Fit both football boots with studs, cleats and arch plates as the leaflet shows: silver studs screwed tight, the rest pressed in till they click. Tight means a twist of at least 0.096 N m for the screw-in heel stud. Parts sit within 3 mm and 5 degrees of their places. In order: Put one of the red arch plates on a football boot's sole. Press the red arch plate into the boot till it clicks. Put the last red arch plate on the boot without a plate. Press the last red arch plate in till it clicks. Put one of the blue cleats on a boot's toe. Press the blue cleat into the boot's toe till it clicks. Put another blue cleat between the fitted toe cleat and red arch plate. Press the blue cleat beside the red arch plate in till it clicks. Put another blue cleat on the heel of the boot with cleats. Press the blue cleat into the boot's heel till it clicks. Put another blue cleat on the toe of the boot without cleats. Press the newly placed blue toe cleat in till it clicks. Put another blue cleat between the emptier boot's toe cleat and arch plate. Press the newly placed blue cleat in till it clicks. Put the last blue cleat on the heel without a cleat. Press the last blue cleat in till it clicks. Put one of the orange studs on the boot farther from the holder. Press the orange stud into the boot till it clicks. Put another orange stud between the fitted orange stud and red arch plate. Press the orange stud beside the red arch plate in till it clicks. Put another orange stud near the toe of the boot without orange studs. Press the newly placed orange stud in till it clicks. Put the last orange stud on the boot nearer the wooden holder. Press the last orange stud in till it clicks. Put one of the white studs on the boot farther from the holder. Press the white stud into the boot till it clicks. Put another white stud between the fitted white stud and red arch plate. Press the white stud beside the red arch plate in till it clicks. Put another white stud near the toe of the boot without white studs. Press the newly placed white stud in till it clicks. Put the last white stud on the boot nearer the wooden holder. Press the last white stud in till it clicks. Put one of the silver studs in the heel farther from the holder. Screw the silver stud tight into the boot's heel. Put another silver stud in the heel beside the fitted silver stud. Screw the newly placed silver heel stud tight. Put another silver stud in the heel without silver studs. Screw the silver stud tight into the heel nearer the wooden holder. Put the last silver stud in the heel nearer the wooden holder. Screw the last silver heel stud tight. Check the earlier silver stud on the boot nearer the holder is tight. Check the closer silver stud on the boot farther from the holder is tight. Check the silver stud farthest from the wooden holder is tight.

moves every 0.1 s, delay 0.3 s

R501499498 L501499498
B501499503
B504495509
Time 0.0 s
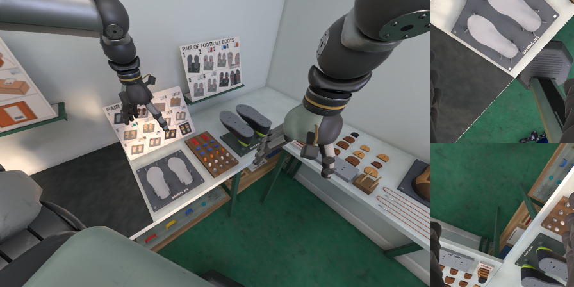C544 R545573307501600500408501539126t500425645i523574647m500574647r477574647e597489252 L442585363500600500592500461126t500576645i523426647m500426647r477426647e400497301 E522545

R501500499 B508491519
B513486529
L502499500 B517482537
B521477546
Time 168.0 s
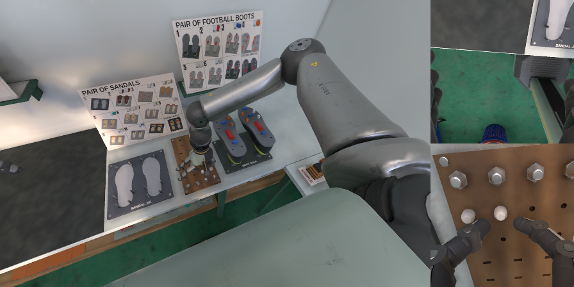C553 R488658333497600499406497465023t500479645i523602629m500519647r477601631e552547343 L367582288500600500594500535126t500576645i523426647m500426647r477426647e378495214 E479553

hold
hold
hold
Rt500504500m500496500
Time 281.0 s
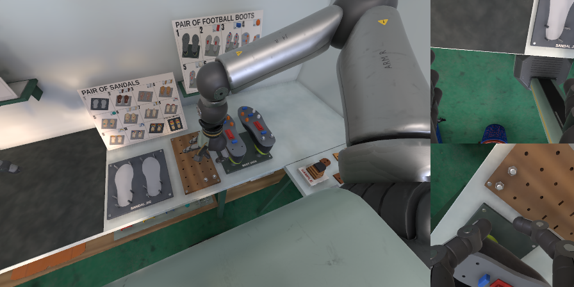C553 R500625326501600500409501542021t500480645i523603628m500519646r477603629e566524338 L366582288500600500594500535126t500576645i523426647m500426647r477426647e378494214 E479553

R496535496500481501500
R499533498501481501500
R500529499501481501500
R501523499500481500500
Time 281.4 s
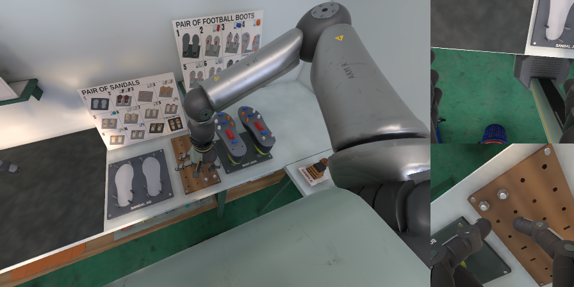C553 R492640322500600500401500510021t500480645i523603628m500519646r477603629e555532341 L367582288500600500594500535126t500576645i523426647m500426647r477426647e378494214 E479553

R501517500500481500500
R501512500501482501500
R501508500501486501500
R502503499500493500500
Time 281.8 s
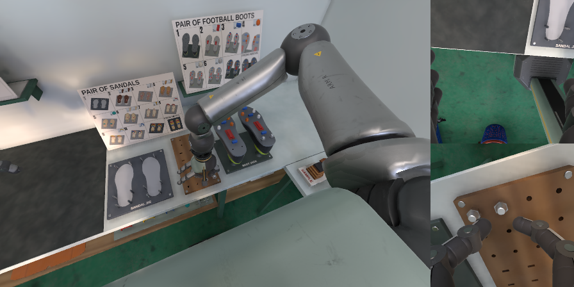C553 R492652322501600500402500481021t500480645i523603628m500519646r477603629e551540342 L367582288500600500594500535126t500576645i523426647m500426647r477426647e378494214 E479553

hold
hold
hold
hold
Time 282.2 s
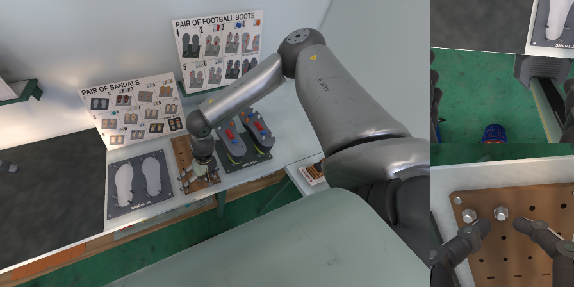C553 R492655322500600500407500464021t500480645i523603628m500519646r477603629e550542343 L367582288500600500594500535126t500576645i523426647m500426647r477426647e378494214 E479553

hold
R502500500
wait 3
R501505500
R501511500e495507500
R501512500e495507500
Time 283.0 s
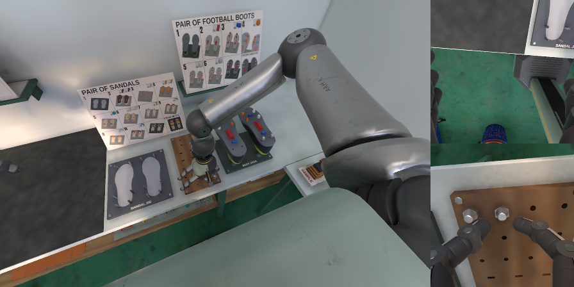C553 R492655322500600500406500465021t500480645i523603628m500519646r477603629e550542343 L367582288500600500594500535126t500576645i523426647m500426647r477426647e378494214 E479553

R501509500e497506500
hold
hold
R501499499
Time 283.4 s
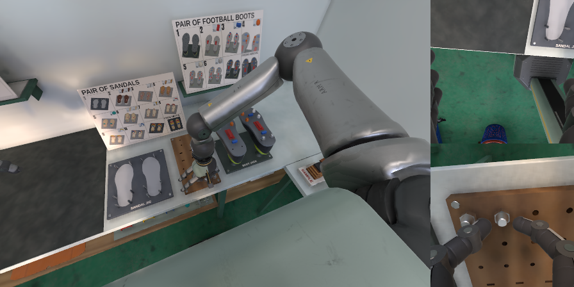C553 R492659322500600500406500465021t500480645i523603628m500519646r477603629e549544343 L367582288500600500594500535126t500576645i523426647m500426647r477426647e378494214 E479553

hold
Rt500501500
Rt500504500m500496500
hold
Rt500504500
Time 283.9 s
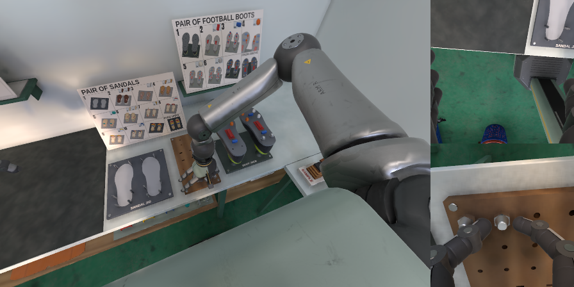C553 R492660322500600500406500465021t500480645i523603628m500519646r477603629e548544343 L367581288500600500594500535126t500576645i523426647m500426647r477426647e378494214 E479553

Rt500504500m500496500
Rt500504500
Rt500499500m500501500
Rt500506498i500497502m500491497r500498502
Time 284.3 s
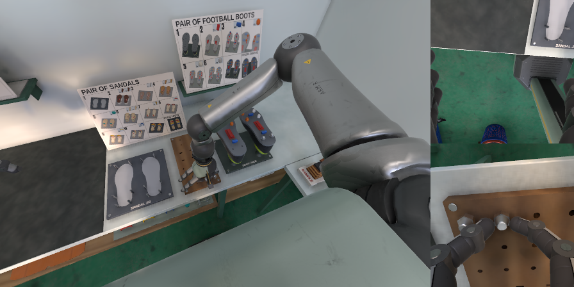C553 R492660322500600500406500465015t500483645i523603628m500515646r477603629e548544343 L367581288500600500594500535126t500576645i523426647m500426647r477426647e378494214 E479553

Rt500513494i500494505m500480491r500494505
Rt500519491i500494505m500472485
R501498500i500494505m500475487r500494505
R501490500500495500500t500516493i500494505m500477488r500494505
R501479499500490500500t500513494i500493505m500481491r500494505
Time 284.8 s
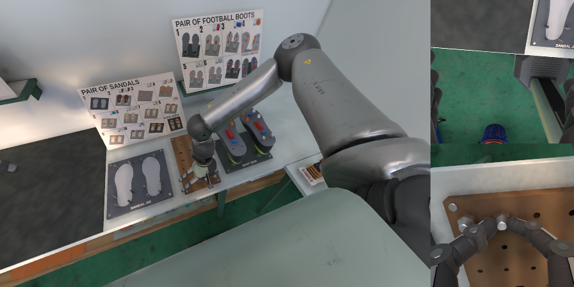C553 R492660322500600500406500465007t500486644i523600631m500511645r477601630e548544343 L367581288500600500594500535126t500576645i523426647m500426647r477426647e378494214 E479553

R501465499500487501500t500507498i500493504m500489496r500493505
R502455499500487500500t500505498i500493504m500493497r500493504e510467496
R505449501500488500500t500506498i500493504m500491496r500496503e513463493
R509446504500488500500t500508497i500493504m500489495r500495503e521462491
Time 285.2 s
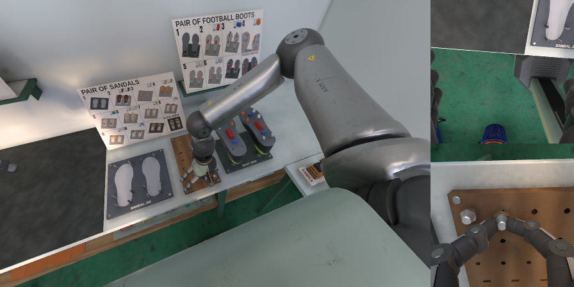C553 R492657322500600500408500460005t500487644i523594636m500510645r477595636e549541342 L367581288500600500594500535126t500576645i523426647m500426647r477426647e379494214 E479553

R518452510500487500500t500509497i500494503m500487495r500495503e529467489
R527459516500487500500t500510496i500494503m500486494r500499501
R537471521500488499500t500511496i500495503m500484493r500499500
R544482525500488499500t500511495m500483492
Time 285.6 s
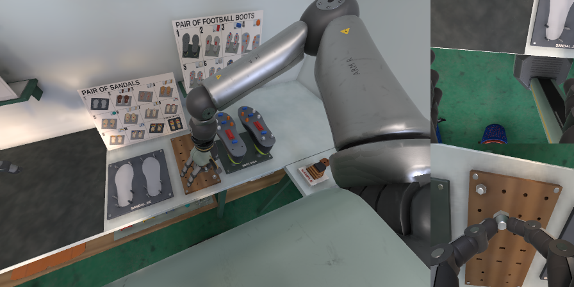C553 R493637323499600500418500443007t500487644i523586641m500511646r477589640e557526340 L367582288500600500594500535126t500576645i523426647m500426647r477426647e378495214 E479553

R547492528500488500500r500500499
R547498528500488500500m500484493r500497501e544504486
R542503524501488499500t500510496r500495502e534505488
R534505520501487499500r500494503e525507491
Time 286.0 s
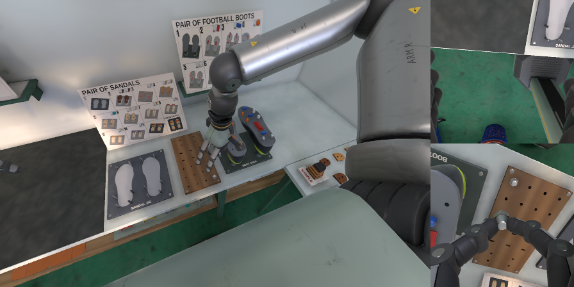C553 R508621332500600500432500427006t500487644i523579645m500511646r477584642e576518334 L367582288500600500594500535126t500576645i523426647m500426647r477426647e378495214 E479553

R523509513500487499500m500485493r500495502e515508496
R513510508501489500500e506506499
R505506503501493500500
R502502500t500506498i500499500m500490496
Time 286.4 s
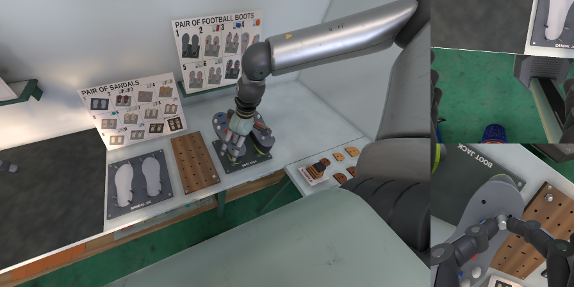C553 R526622343500600500447499415006t500487644i523578645m500511646r477580644e593521328 L366582288500600500594500535126t500576645i523426647m500426647r477426647e378495214 E479553

Rt500503499i500501499m500494498r500501500
Ri500503498r500504499
Ri500505498m500494498r500505498
Ri500505498r500504498
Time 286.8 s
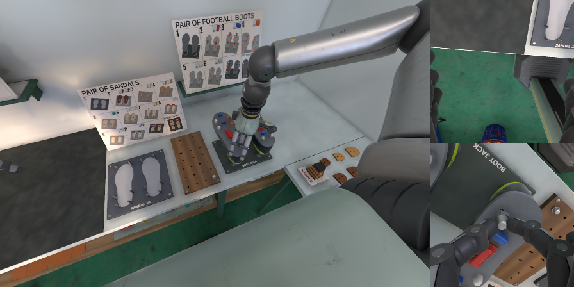C553 R530625345500600500457500410006t500487644i523578645m500511646r477577645e595523328 L366582288500600500594500535126t500576645i523426647m500426647r477426647e378495214 E479553

R501501499i500504498m500495498r500504498
R501503500i500503498
R501505500i500503498r500503498
R500505499
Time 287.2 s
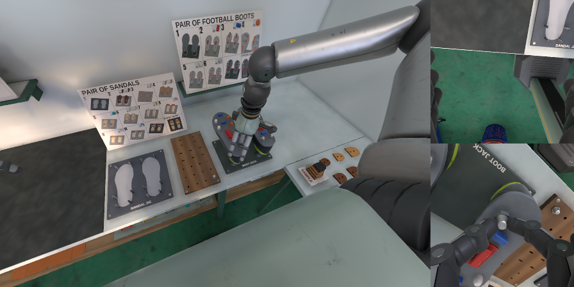C553 R530625345500600500457500410007t500487645i523582643m500512646r477582643e595523328 L366582288500600500594500535126t500576645i523426647m500426647r477426647e378495214 E479553

R500505499i500502499r500502499
R501505499
R501503499e500507502
R501502499m500494498
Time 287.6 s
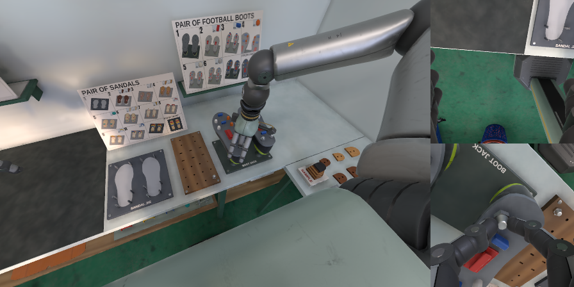C553 R530627345500600500457500410008t500487645i523585641m500512646r477585641e595524328 L366582288500600500594500535126t500576645i523426647m500426647r477426647e378495214 E479553

Rt500506498i500498501m500492497r500498501
Rt500507497i500495503m500489496r500497502
Rt500509497i500494503m500487495r500496502
Rt500497501i500513491m500486493r500512491
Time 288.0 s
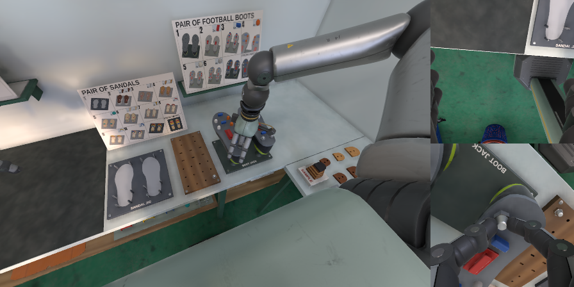C553 R530628346500600500457500410007t500487645i523586641m500512646r477587641e595525329 L366582288500600500594500535126t500576645i523426647m500426647r477426647e378495214 E479553

Rt500496501i500515490r500514490
Rt500495502i500515490r500514490
Ri500510492r500510492
Rt500500501i500507494m500488495r500507494
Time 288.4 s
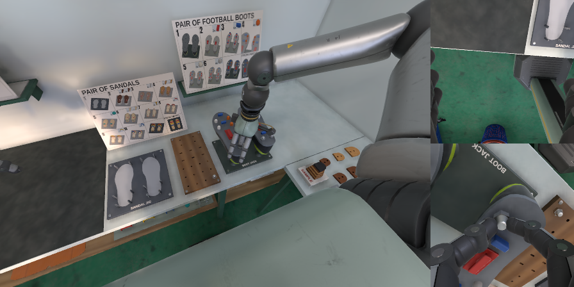C553 R530628346500600500457500410007t500485645i523588639m500510645r477589639e595525329 L366582288500600500594500535126t500576645i523426647m500426647r477426647e378494214 E479553

Rt500504499
Rt500508497i500503498
hold
hold
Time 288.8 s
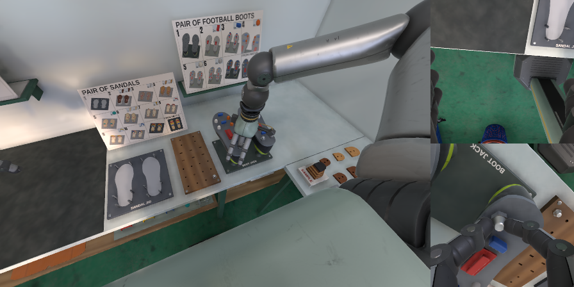C553 R529628345500600500457500410009t500482646i523601630m500509644r477602629e595526329 L366582288500600500594500535126t500576645i523426647m500426647r477426647e378494214 E479553

hold
R502501501500521500500t500504499
R502501501500541500500t500506498
R502501501500547500500t500507497e501503501
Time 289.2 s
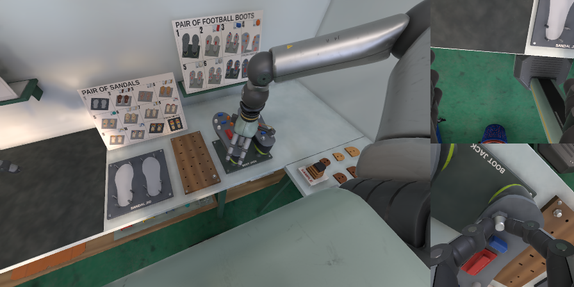C553 R529628345500600500457500410008t500483646i523604628m500509644r477603628e595526329 L366582288500600500594500535126t500576645i523426647m500426647r477426647e378494214 E479553

R503501500500548500500t500509497i500500499
R503501500500548500500t500511496
R503500499499548500500t500512495i500501499
R503501499499548500500e500503501
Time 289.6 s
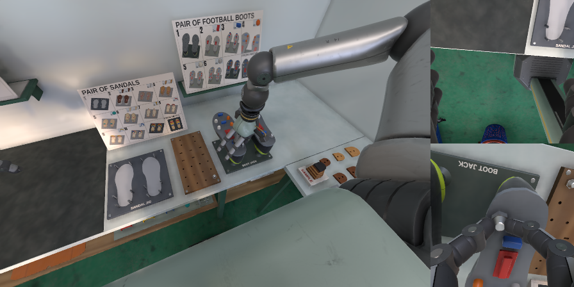C553 R529628346500600500420500440008t500483646i523604628m500509644r477603628e595527329 L366582288500600500594500535126t500576645i523426647m500426647r477426647e378494214 E479553

R503501499499548500500
R502501498500547500500
R502501498500548500500e500503501
R502501498499548500500
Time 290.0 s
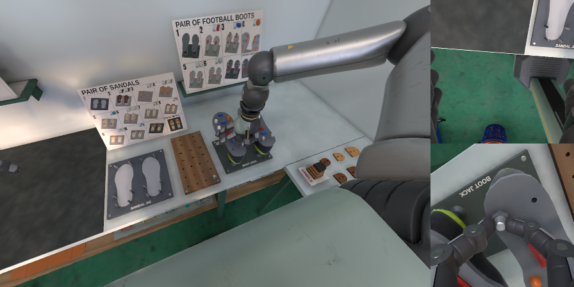C553 R530628346500600500401500516007t500485645i523602629m500510644r477603628e596529329 L366582288500600500594500535126t500576645i523426647m500426647r477426647e378494214 E479553

R502501498499548500500
R502501498499549500500e501503501
R502501498499545500500
R501501498500528500500
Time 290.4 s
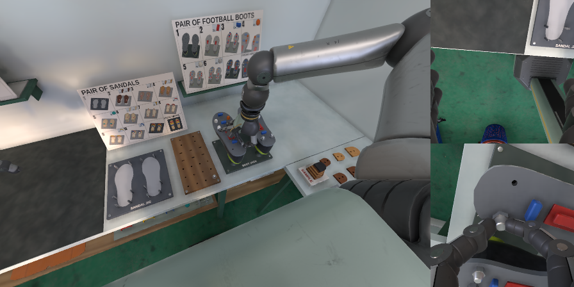C553 R530628346500600500437500577007t500485645i523603629m500510644r477603628e596530329 L366582288500600500594500535126t500576645i523426647m500426647r477426647e378494214 E479553

hold
hold
hold
Rt500500501i500501499m500493497
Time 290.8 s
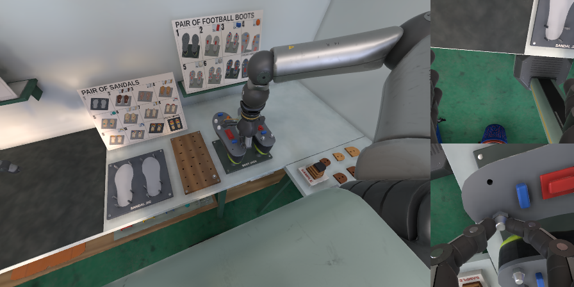C553 R530628346500600501484499599007t500485645i523603629m500510644r477603628e597531330 L366582288500600500594500535126t500576645i523426647m500426647r477426647e378494214 E479553

Rt500501500i500501500m500499500
Rt500499500i500501500m500501500
hold
Rt500499500m500501500
Rt500498500i500499501
Rt500495500m500504500
Rt500494499m500504500
Rt500496500m500504500
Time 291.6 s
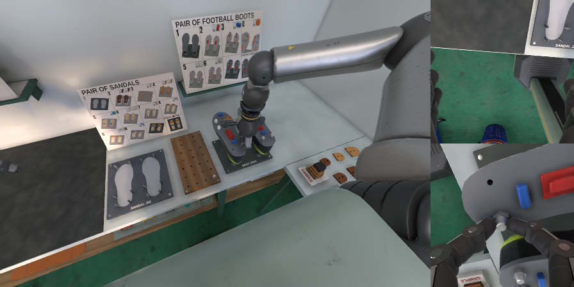C553 R530628346500600500484500599011t500484645i523604628m500512645r477603628e597532330 L366582288500600500594500535126t500576645i523426647m500426647r477426647e378494214 E479553

Rt500498500
R501497499m500502501r500500501
R501495499m500502501
R500495499500488500500m500503501
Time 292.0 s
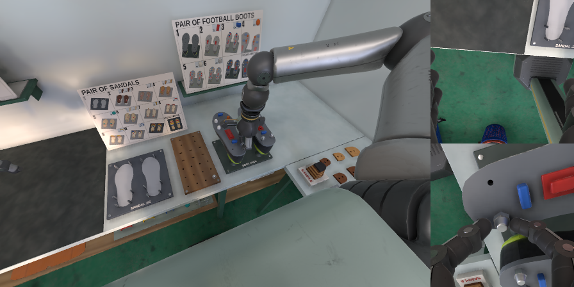C553 R530628345500600500484500599019t500479645i523603629m500516645r477603628e597532330 L366582288500600500594500535126t500576645i523426647m500426647r477426647e378494214 E479553

R500497499500466500500m500502501
R500499499500451500500e498494500
R501500499501447500500
R501499499501447500500
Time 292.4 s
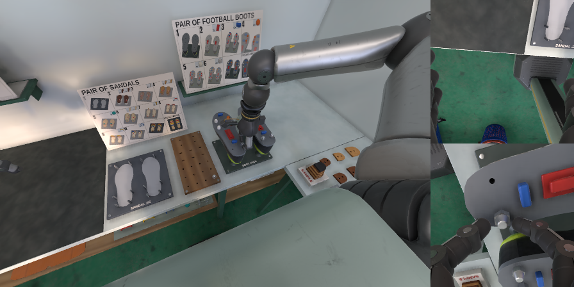C553 R530627345500600500477500597022t500479645i523603629m500518646r477603628e597531329 L366582288500600500594500535126t500576645i523426647m500426647r477426647e378494214 E479553

R501499499500447500500e498495500
R501499500500447500500
R500500500501446500500
R501500499501447500500e496495500
